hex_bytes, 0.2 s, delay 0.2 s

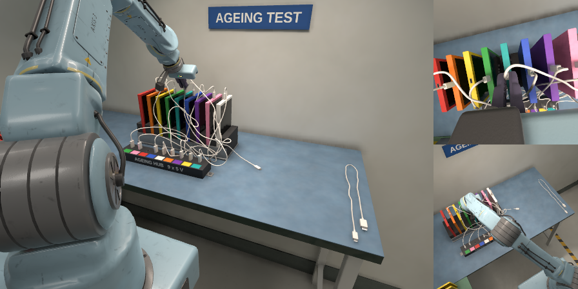R -130 217 936, 22 82 53, 93 -1 -37, 6. Camera 1271, 0 45 89, 100 0 0

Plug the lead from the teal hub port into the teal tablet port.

7C17FA846800800800FFF
